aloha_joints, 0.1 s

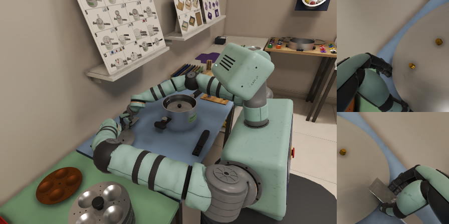R joints 104 34 -98 59 -119 54 -137, 721 -85 20, 0 0 -100, 100 6 0, 25, tips 11 20 104, 17 57 105, 3 57 105. L joints 106 38 -105 68 -126 58 -119, 706 115 12, 1 0 -100, -99 -14 -1, 62, tips 9 -2 104, 15 -77 105, 3 -76 105. Torso joints 165. Base. Camera 57 519 685, 44 -70 -56, -86 -50 -5
[1.852, 0.657, -1.834, 1.181, -2.204, 1.008, -2.069, 0.77, 0.009, -0.002, 0.104, 0.015, -0.077, 0.105, 0.003, -0.076, 0.105, 1.809, 0.596, -1.719, 1.033, -2.074, 0.939, -2.397, 0.30, 0.011, 0.020, 0.104, 0.017, 0.057, 0.105, 0.003, 0.057, 0.105, 0.165, 0.000, 0.000, 0.000]

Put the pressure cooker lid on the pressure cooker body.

[1.843, 0.676, -1.811, 1.199, -2.201, 0.977, -2.051, 0.74, 0.016, -0.004, 0.105, 0.018, -0.075, 0.106, 0.003, -0.076, 0.105, 1.817, 0.597, -1.717, 1.039, -2.071, 0.944, -2.398, 0.12, 0.015, 0.041, 0.098, 0.017, 0.043, 0.101, 0.003, 0.050, 0.102, 0.165, 0.000, 0.000, 0.000]
